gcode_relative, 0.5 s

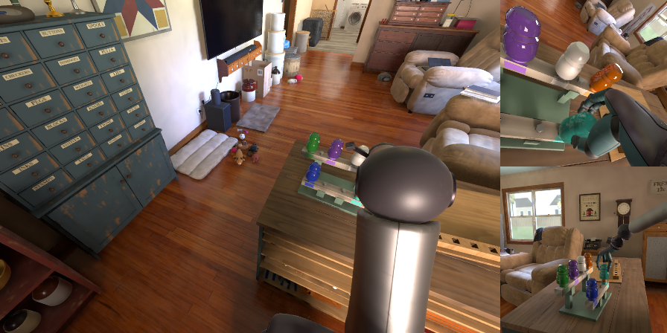R 660 -13 172, 0 1 -100, 91 -41 -1, 39, tips 15 21 124, 25 73 126, 5 77 125, -10 40 60, -21 39 54. Base. Camera 18 188 735, 66 30 -69, 41 -91 0

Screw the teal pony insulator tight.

G91 G1 X0.7 Y0.6 Z0.0 A0.2 B-0.2 C-58.8 S24.8
M100 (thumb) -2.0 -14.4 6.2
M100 (index) 0.8 8.0 2.7
M100 (middle) 0.3 7.8 2.8
M100 (ring) 0.1 0.9 -2.3
M100 (little) -0.5 1.2 -2.6
